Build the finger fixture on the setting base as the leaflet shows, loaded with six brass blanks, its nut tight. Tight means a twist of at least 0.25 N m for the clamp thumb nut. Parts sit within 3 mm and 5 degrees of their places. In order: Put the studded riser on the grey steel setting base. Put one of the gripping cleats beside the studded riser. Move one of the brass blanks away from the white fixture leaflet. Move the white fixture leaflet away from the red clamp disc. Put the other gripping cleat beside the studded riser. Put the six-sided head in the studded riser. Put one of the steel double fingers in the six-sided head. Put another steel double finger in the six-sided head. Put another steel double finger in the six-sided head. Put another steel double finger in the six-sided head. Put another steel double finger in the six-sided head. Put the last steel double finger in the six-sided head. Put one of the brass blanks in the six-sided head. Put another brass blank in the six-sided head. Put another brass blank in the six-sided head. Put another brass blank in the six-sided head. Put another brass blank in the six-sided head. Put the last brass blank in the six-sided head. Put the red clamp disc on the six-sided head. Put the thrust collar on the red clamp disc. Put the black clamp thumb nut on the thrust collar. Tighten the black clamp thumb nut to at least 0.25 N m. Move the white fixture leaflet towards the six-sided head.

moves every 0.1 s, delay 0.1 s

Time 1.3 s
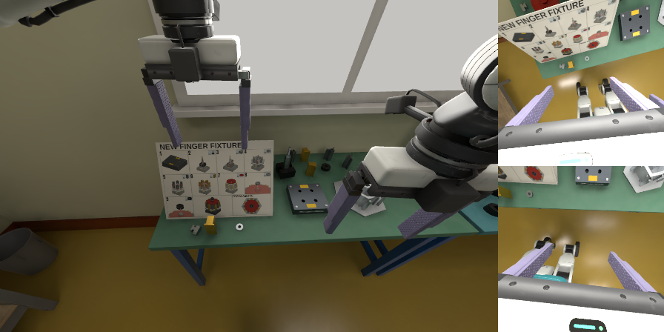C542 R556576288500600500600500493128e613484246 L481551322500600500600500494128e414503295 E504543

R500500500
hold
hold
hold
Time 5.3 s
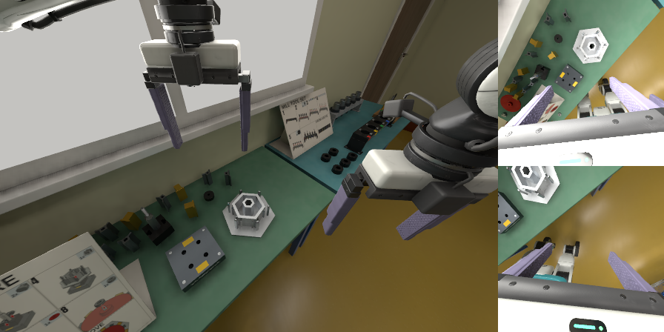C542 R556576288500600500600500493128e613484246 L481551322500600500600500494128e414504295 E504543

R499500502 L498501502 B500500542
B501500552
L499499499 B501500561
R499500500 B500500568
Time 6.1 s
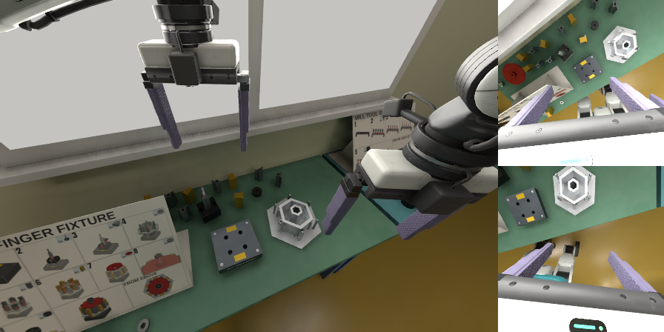C542 R555576288500600500600500493128e612484246 L481551322500600500600500494128e414504294 E504543

B500500570
B500500564
B500500557
B500500548
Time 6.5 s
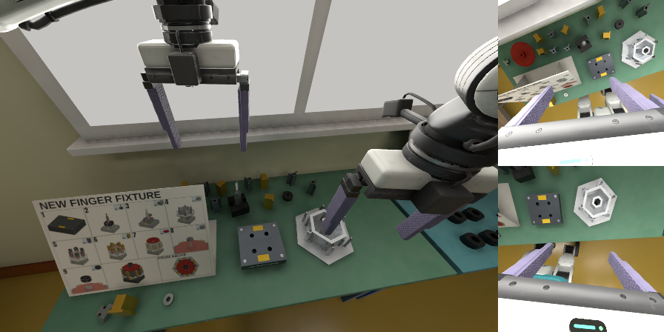C542 R556576288500600500600500493128e613484246 L481551322500600500600500494128e414504294 E504543

L501500500 B500500537
B500500526
R501500500 B500500514
L502500500
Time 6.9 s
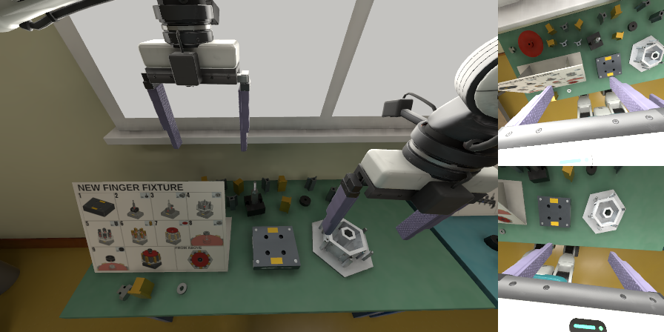C542 R556576288500600500600500493128e613484246 L481551322500600500600500494128e414504294 E504543

R501500499
hold
R500500500 L499500500
hold
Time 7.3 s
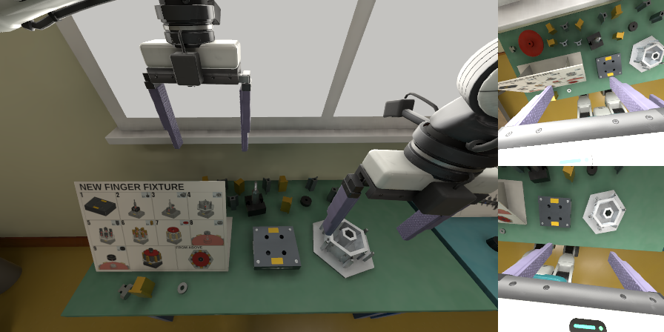C542 R556576288500600500600500493128e613484246 L481551322500600500600500494128e414504295 E504543

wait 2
E500502
E496513
E491530
E488539
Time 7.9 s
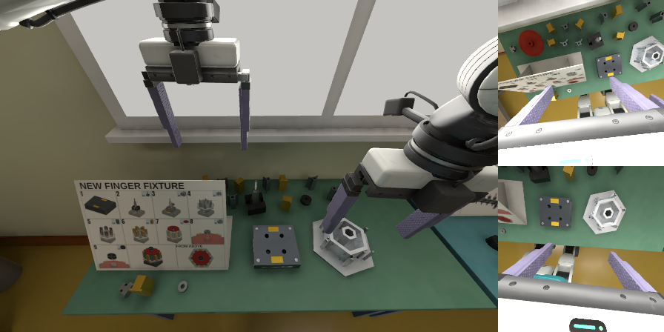C544 R555576289500600500600500494128e613484247 L481551322500600500600500494128e414503294 E503545

E490531
hold
hold
hold
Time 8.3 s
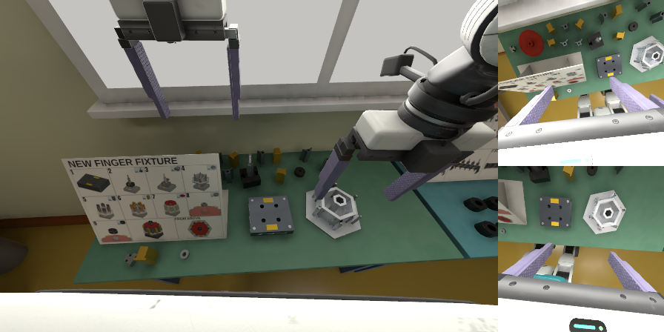C551 R553573292500600500600500498128e612481253 L477549323500600500600500498128e411501292 E501552

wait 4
R501500500
R504499502501501500500
R507497504501502500500
R511495505502503499500e504499491
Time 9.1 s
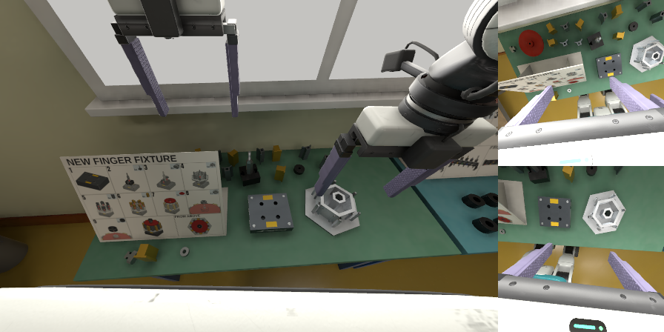C551 R554573293500600501600500497128e613482252 L477549323500600500600500499128e411501292 E501552

R515494506503504499500e505499487
R519493507503505499500e507501484
R523492508503506499500e508502482
R526491507503507499500e510503479
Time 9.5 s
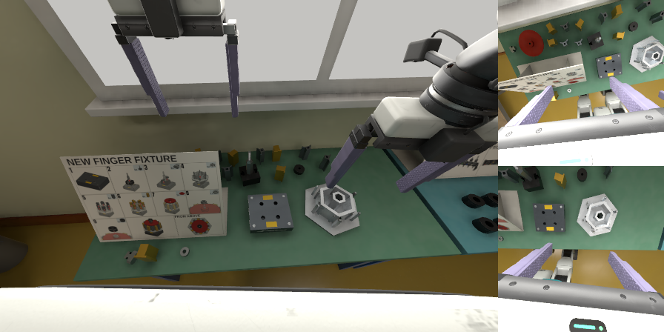C551 R561570296501600504600499490128e616482245 L477549323500600500600500499128e411501292 E501552

R528490506504508500500e511505477
R530490505504508500500e512508475
R532491504504508500500e513510475
R533492503503509501500e513513475
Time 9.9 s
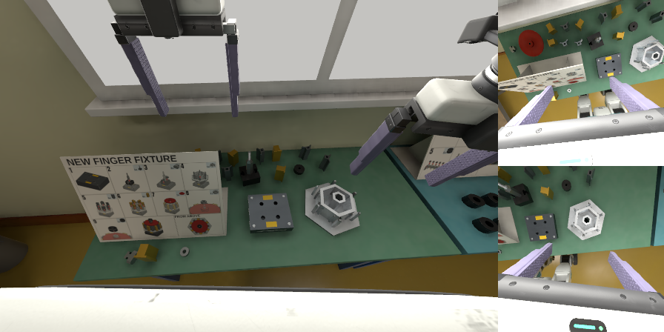C551 R574566299501599510598501479128e622486234 L477548323500600500600500499128e411501292 E501552

R532493501503509502500e513515475
R531496498503508502500e513519476
R530499497502507503500e513522478
R528502496501507503500
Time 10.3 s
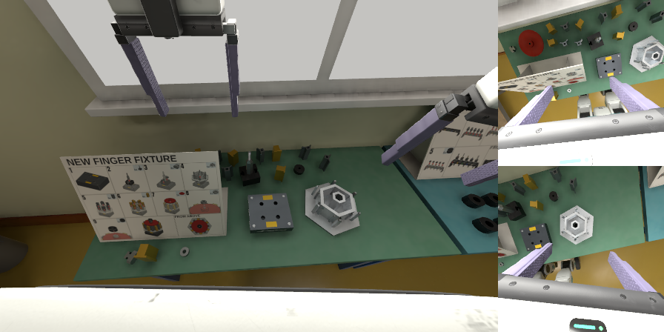C551 R588564298498599515594506467128e629496223 L477549323500600500600500499128e411501292 E501552

R524505496501506504500
R519507496501504505500e512530487
R516510497500502505500e511530493
R512512498499501504500e510530498
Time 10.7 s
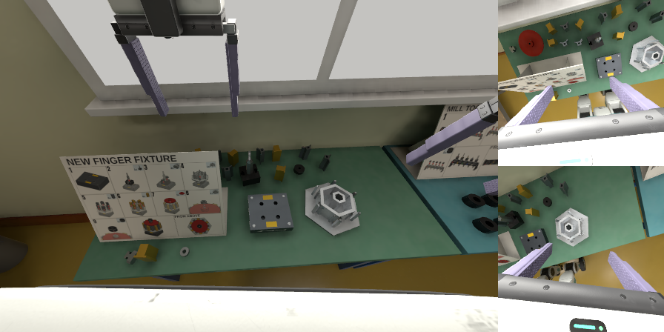C551 R597566297491598517591515460128e634509217 L477548323500600500600500499128e411501292 E501552

R507514499498499504500e509530502
R503514501498498504500e508531508
R500514502498496503500e507530511
R497514504498494502500e506527513
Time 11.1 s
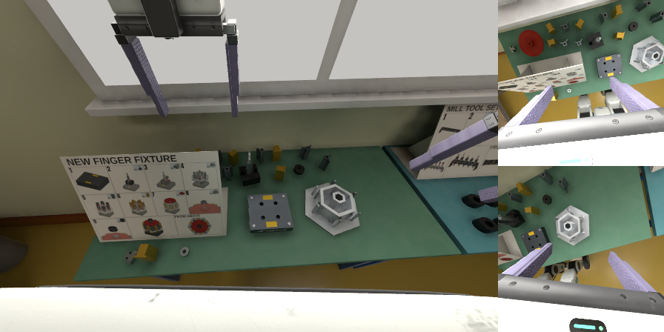C551 R600572297484598514590520462128e638522219 L477549323500600500600500499128e411501292 E501552

R494513505498494502500e504524518
R492511507498493500500e504521521
R492509508498492499500e501516523
R492508508498492498500
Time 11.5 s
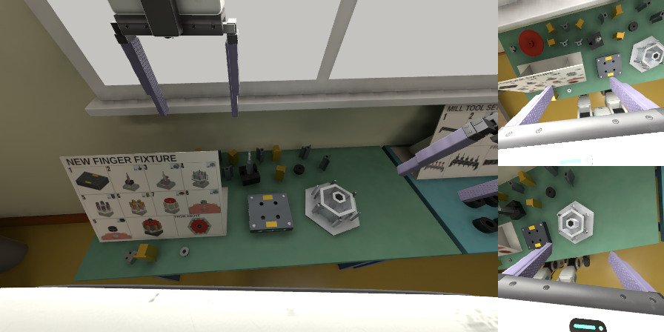C551 R597577300481598510593521471128e639531228 L477548323500600500600500499128e411501292 E501552

R493506508498492497500e499511523
R493504508498492497500e498505522 Le499499499
R494503508498492496500e498502522
R496500508499491494500e497499522 Le500500499
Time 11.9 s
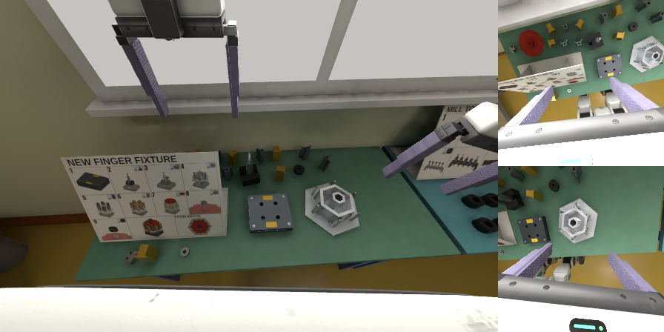C551 R594580303484599504597517481128e638535238 L477549323500600500600500499128e411501292 E501552

R497499508499493494500e497497519
R498499507499494495500e497496516 Le501499500
R499499506499495495500e496495514
R500498505499496495500e496494512
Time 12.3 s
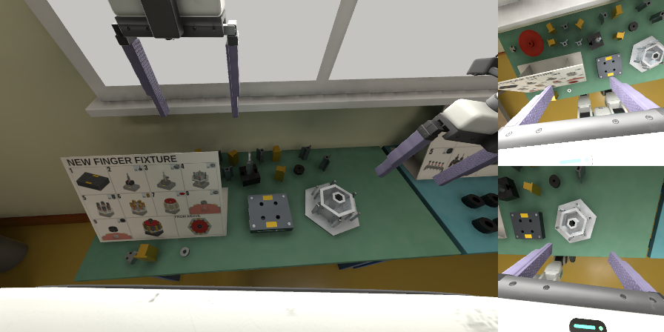C551 R593580306492600501599508493128e637533245 L477549323500600500600500499128e411500292 E501552

R500497504500496496500
R500497503500497496500
R500498503500498497500
R501499502500498498500
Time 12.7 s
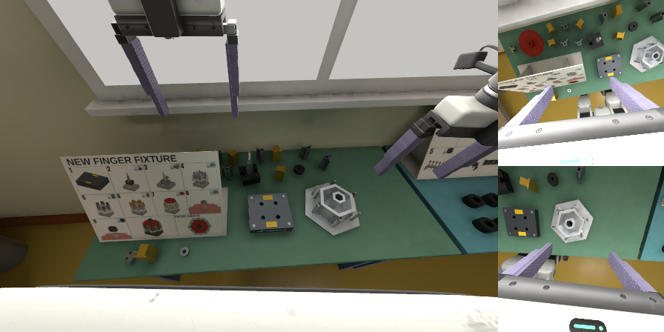C551 R593578308499600500600501498128e636531249 L477548323500600500600500499128e411500292 E501552

hold
hold
L503505503500499500460
L506512507500498500460
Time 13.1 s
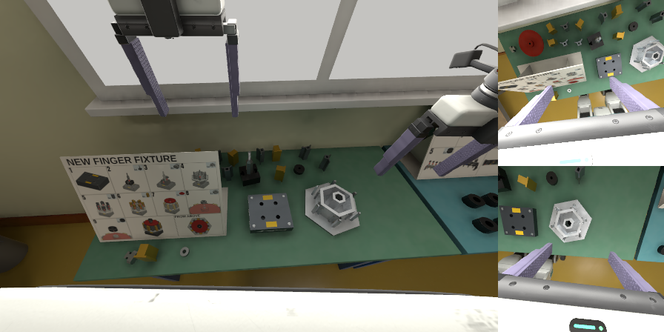C551 R593578308500600500600500499128e636531250 L477549323500600500600500499128e411500292 E501552

L511522512500497500460
L515531517500495500500
L520540522500494500460
L523545525500493500460
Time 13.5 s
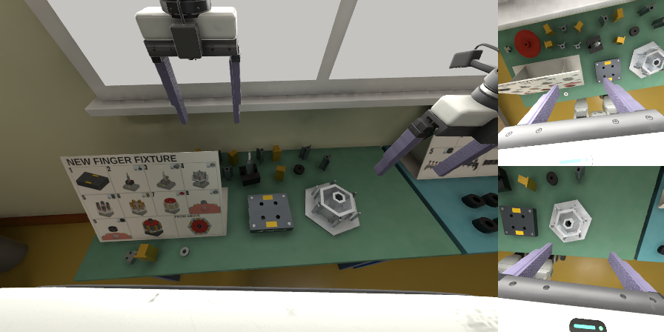C551 R593578308500600500600500499128e636531249 L482560329500600500600500505079e418506297 E501552

L524548526501492500475
L524548526501492499500
L524548526501493499500
L523547525501493500500
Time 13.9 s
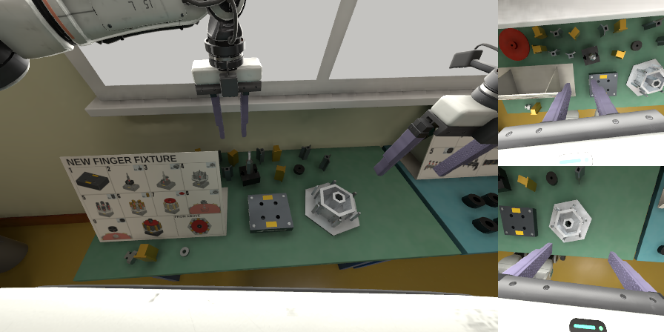C551 R593578308500600500600500499128e636531249 L493581340500600499599500516046e430517304 E501552

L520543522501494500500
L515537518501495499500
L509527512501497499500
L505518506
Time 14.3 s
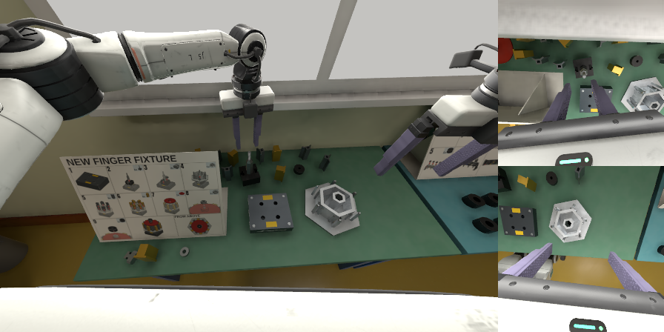C551 R593578308500600500600500499128e635531249 L500599349500600499597501525046e440526306 E501552

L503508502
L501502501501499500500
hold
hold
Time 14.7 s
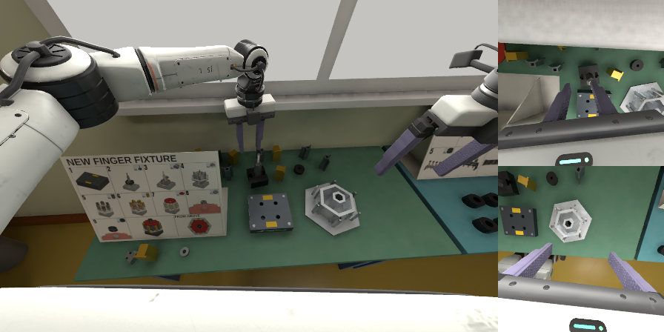C551 R593578308500600500600500499128e636531249 L502602350500600500597500526046e441527306 E501552

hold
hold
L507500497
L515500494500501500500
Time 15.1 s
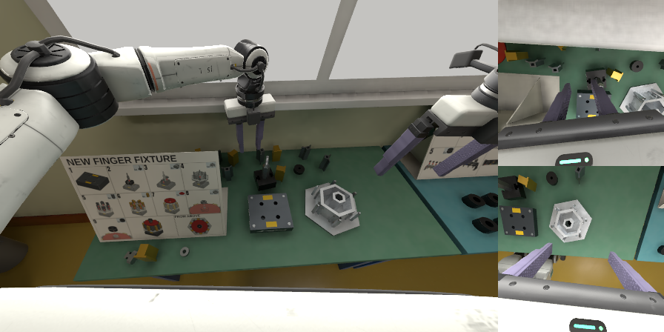C551 R593578308500600500600500499128e636531249 L502602350500600500597500526046e442527306 E501552

L525500490
L531499489
L528499490
L519500493
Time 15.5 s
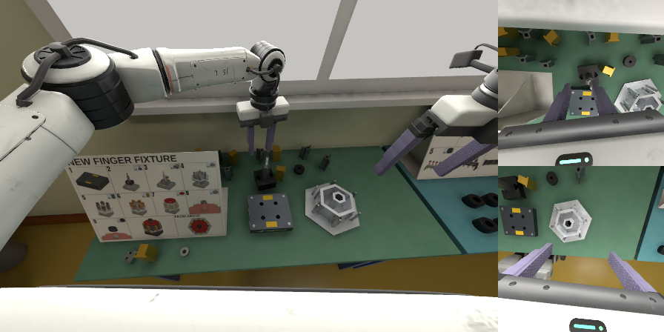C551 R593578308500600500600500499128e635531249 L513602346500600500597500525046e451528306 E501552

L509500497500501499500
L503500499
hold
hold
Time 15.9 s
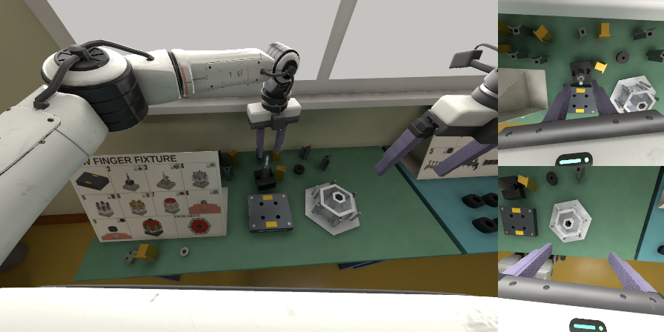C551 R593578308500600500600500499128e636531249 L517602344500600500597500524046e453528305 E501552

L500507501
L499515501
L500523501501499501500
L500529501
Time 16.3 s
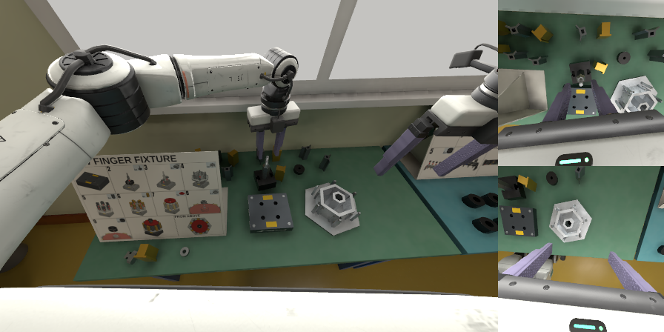C551 R593578308500600500600500499128e636531249 L517606345500600500597500524046e453531305 E501552

L500531500
L500530500
L500527500
L500524500
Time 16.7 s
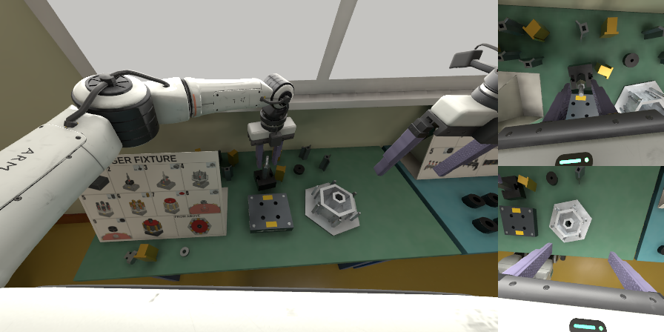C551 R593578308500600500600500499128e636531249 L517619345500600500597500525046e455538305 E501552

L500520500
L500515500500500500460
L500508501500500500460
L500502501500500500460
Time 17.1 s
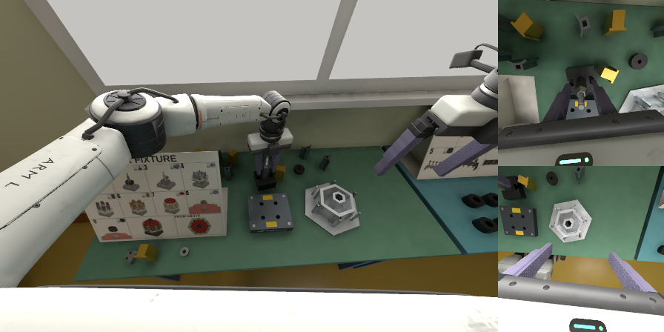C551 R593578308500600500600500499128e636531249 L517627345499600500597500525046e456542305 E501552

L500500500
hold
L500500500500500500475
L500499500
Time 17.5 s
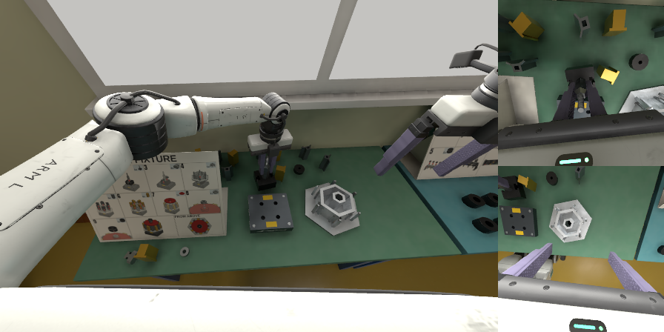C551 R593578308500600500600500499128e636531249 L517628345500600500597500525024e456542305 E501552

L499493499500499500500
L499485497500496500500
L499473495501489501500e494478502
L498464491502481502500e492473503
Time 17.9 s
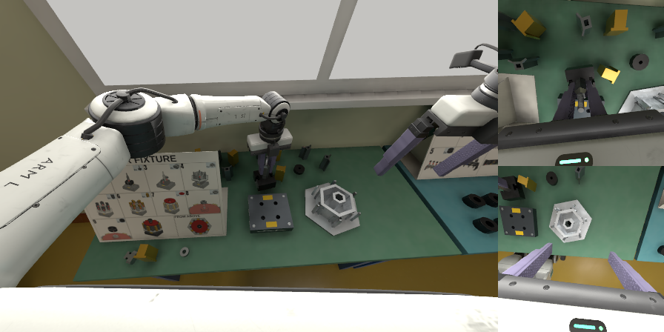C551 R593578308500600500600500499128e636531249 L516624344499600500595501530024e454538305 E501552

L499468486502475501500e490478502
Re500498500 L501477481501472500500e492485501
L501486477500471500500e493488501
L502492474500470499500e494489501
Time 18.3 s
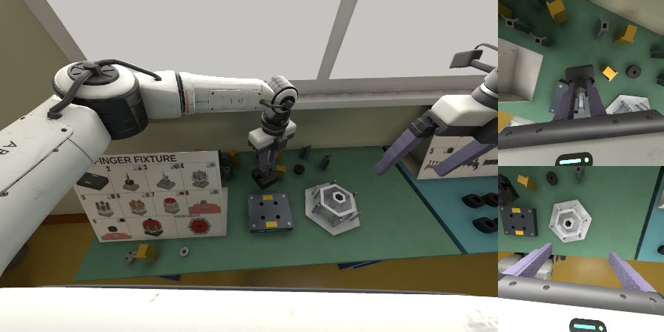C551 R593578308500600500600500499128e636530249 L516613337497600502577501564024e450531306 E501552

L503496472500470498500e494492501
R500500500 L504498472500470498500e493493500
L504499472500470499500e498495500
L504499472499471499500e499496500
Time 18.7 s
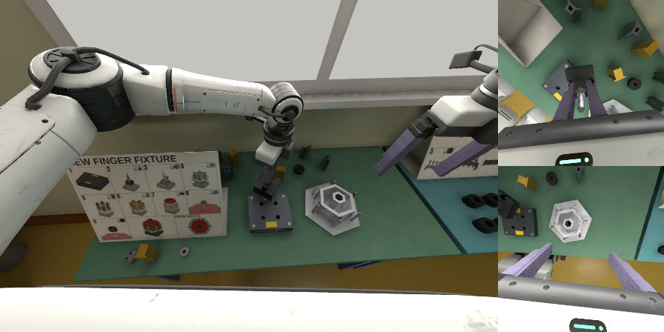C551 R593578308500600500600500499128e636531249 L518613325499600502541499591024e448528306 E501552

L504501472499472499500e499497500
L503502475500474499500e501497500
L502503482500481499500e501498500
L501502489499488499500e501500500
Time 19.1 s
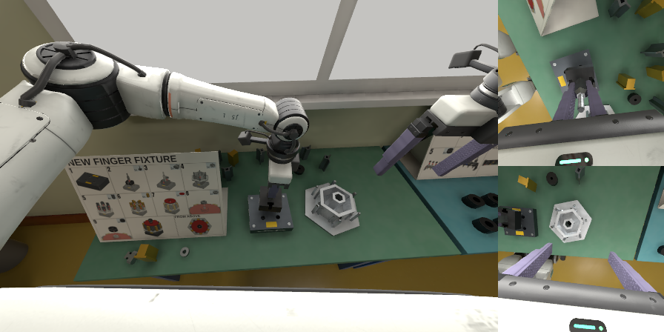C551 R593579309500600500600500499128e636531249 L519615314499600501502499600024e448527306 E501552

L500500495499494500500e500500500
Le501499500
hold
hold
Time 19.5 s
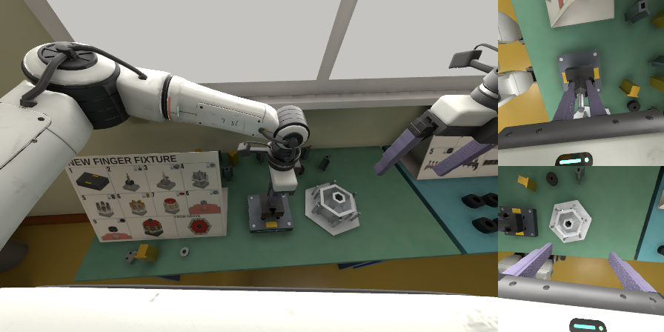C551 R593579309500600500600500499128e636531249 L519616312500600500494500600024e448527306 E501552

hold
L500499499
L500501498
L500503498501500500500
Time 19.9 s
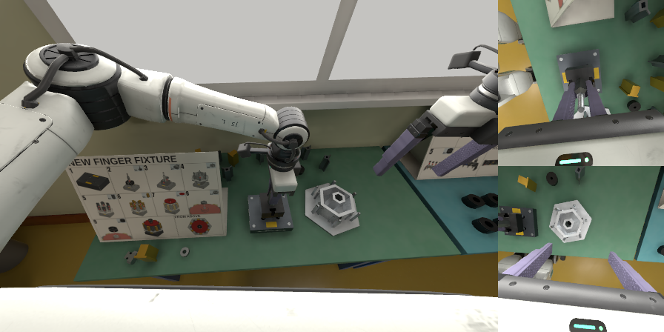C551 R593579308500600500600500499128e636531249 L519617312500600500494500600024e448528306 E501552

L500503499
L500503500
L499503500
L500502500
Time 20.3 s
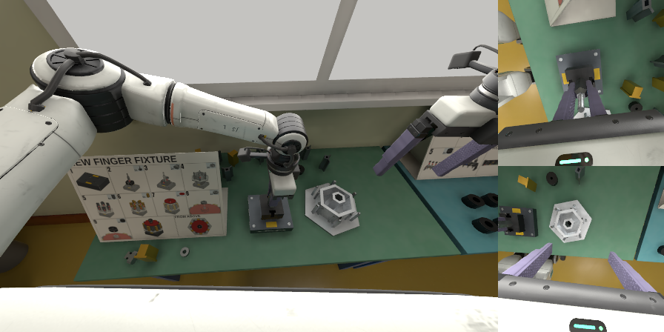C551 R593579308500600500600500499128e636531249 L519620311499600501494499600024e448529306 E501552

L500502500
L500502500
L500503500
L500503500
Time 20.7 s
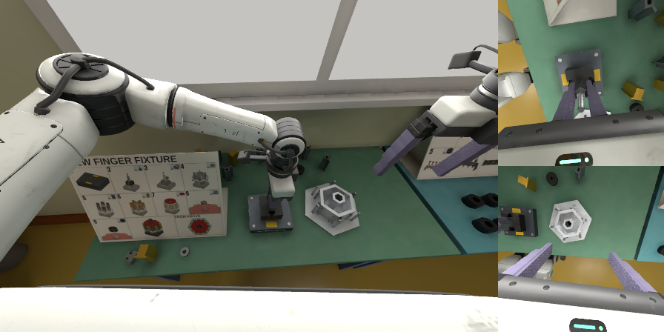C551 R593579308500600500600500499128e636531249 L519622312500600501494499600024e448531306 E501552

L500501500
L500500499
hold
hold
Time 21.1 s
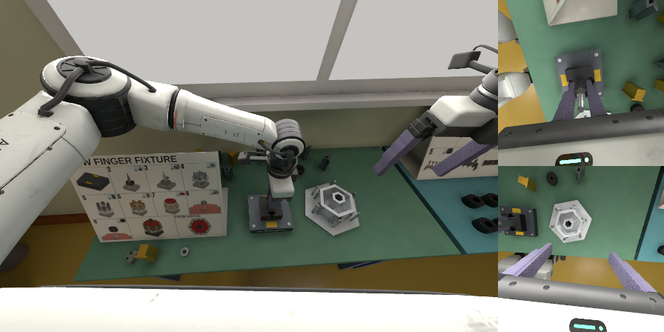C551 R593579309500600500600500499128e636531249 L519623312500600501494499600024e448531306 E501552

L500497500
hold
hold
hold
L500500500500500500516
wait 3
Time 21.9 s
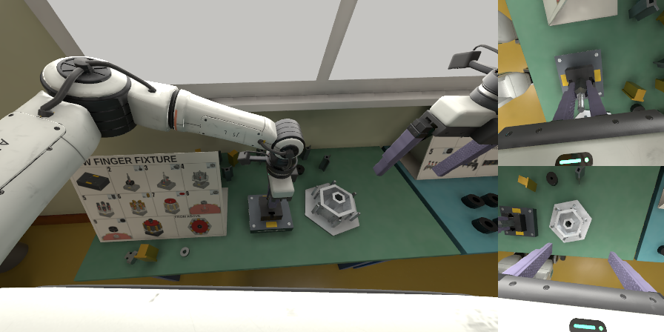C551 R593579309500600500600500499128e636531249 L519623312500600500494500600024e448531306 E501552

hold
hold
L500498500
L500493500
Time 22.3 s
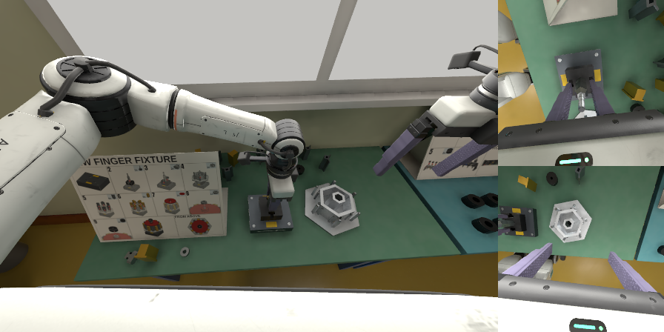C551 R593579309500600500600500499128e636531249 L519623312500600500494500600040e448531306 E501552

L501486499
L500478500
L498475500500499500512
L495482499500497500500
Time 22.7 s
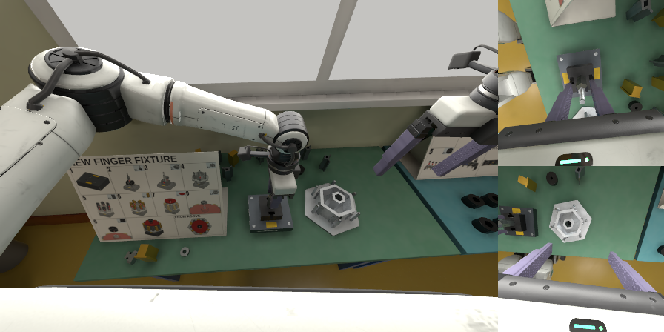C551 R593579309500600500600500499128e636531249 L519615312500600501494499600040e447526306 E501552

L488492497500493500500
L479499494500485499500
L470502491499479499500
L462504488499474499500
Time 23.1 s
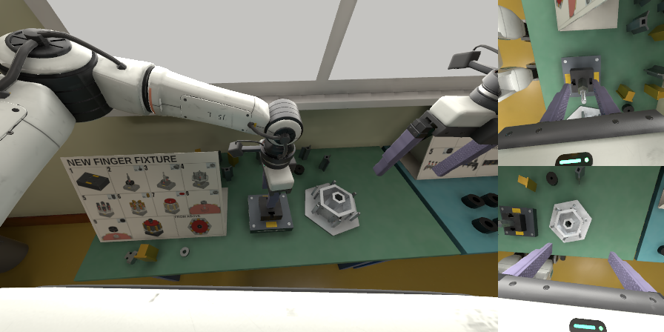C551 R593579309500600500600500499128e635531249 L512612310501600501477499597052e437524306 E501552

L459506485499471498500
L458506483498470498500
L458506484497470499500
L460506485498471499500e460496487
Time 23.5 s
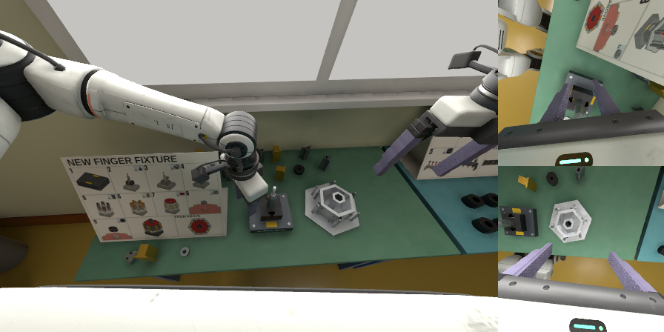C551 R593579309500600500600500499128e636531249 L494615303504600500438502578052e418523302 E501552

L460507486498472499500
L459507487497471499500
L457508487497470499500
L457509487497470499500
